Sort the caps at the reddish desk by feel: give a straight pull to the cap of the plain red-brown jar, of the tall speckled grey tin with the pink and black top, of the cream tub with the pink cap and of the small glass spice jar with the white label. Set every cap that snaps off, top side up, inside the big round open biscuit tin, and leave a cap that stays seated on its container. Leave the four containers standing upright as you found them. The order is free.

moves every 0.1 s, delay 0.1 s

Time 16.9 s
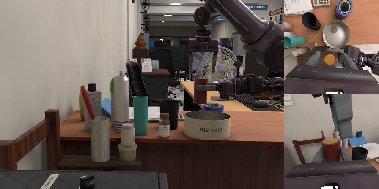C509 R555537544402504520520500598051e699526534 L561523548503599514598500480075e542452466

L498521490e494507495
L500520498e494507504
L501515499e496504505
hold
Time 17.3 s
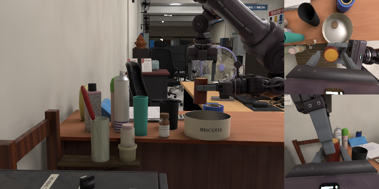C509 R555537545402504520520501598051e699526534 L559531544503599514598500479075e540454460

L502500498
hold
L501499499501500500460
L501499499501500500460
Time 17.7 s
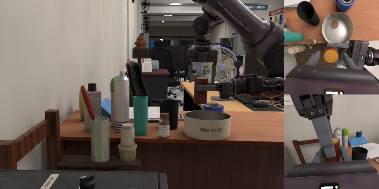C509 R555537544402504520520500598051e699526534 L559532543503599514598500480075e540454460

L501499499500500500460
L501499499500500500460
L501499499500500500460
L502499498500501500490
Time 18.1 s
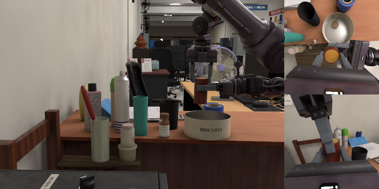C509 R555537545402504521521500598051e699526534 L559532544503599514598500480051e540455460

L502499498500501500490
L502499498500500500490
hold
L502499499
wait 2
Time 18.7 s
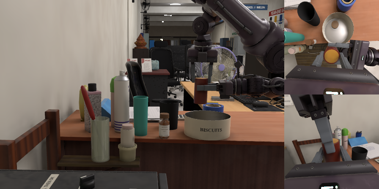C509 R555537544402503521521500598051e699526534 L559532544502599514598500480051e540455460

hold
R500499499500500500515
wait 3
L501499499
hold
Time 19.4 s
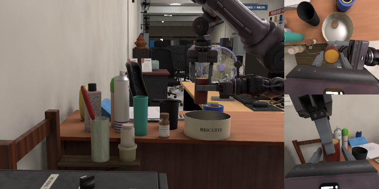C509 R555537545402503521521501598066e699526534 L559533543503599514598500479051e540455460

R501499499500500500534 L496496500
L487492501500498500500
L477488506500494500500
L468484512500489500500
